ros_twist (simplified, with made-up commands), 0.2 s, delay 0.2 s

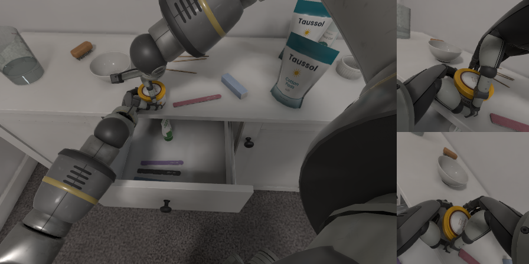R 720 -192 262, 0 0 -100, 95 -33 0, 81, tips 13 -8 104, 18 90 104, 4 87 105, -10 87 102, -24 86 87. L 723 -184 226, 11 -85 -52, -99 -11 -4, 65, tips 12 1 104, 20 -77 106, 5 -76 105, -9 -36 47, -18 -36 42. Camera 293 -43 672, 45 -34 -83, -60 -80 0

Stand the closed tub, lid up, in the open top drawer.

right_twist: {linear: {x: 0.000, y: 0.000, z: 0.000}, angular: {x: 0.00, y: 0.00, z: 0.00}}
right_gripper: {position: 0.065}
right_thumb: {thumb_x: 0.001, thumb_y: 0.042, thumb_z: 0.006}
right_index: {index_x: -0.004, index_y: -0.037, index_z: 0.009}
right_middle: {middle_x: 0.000, middle_y: -0.020, middle_z: 0.001}
right_ring: {ring_x: 0.000, ring_y: -0.005, ring_z: 0.000}
right_little: {little_x: 0.000, little_y: 0.000, little_z: 0.000}
left_twist: {linear: {x: 0.000, y: 0.000, z: 0.000}, angular: {x: 0.00, y: 0.00, z: 0.00}}
left_gripper: {position: 0.050}
left_thumb: {thumb_x: 0.000, thumb_y: 0.000, thumb_z: 0.000}
left_index: {index_x: -0.006, index_y: 0.003, index_z: -0.002}
left_middle: {middle_x: 0.000, middle_y: 0.000, middle_z: 0.000}
left_ring: {ring_x: 0.000, ring_y: 0.000, ring_z: 0.000}
left_little: {little_x: 0.000, little_y: 0.000, little_z: 0.000}
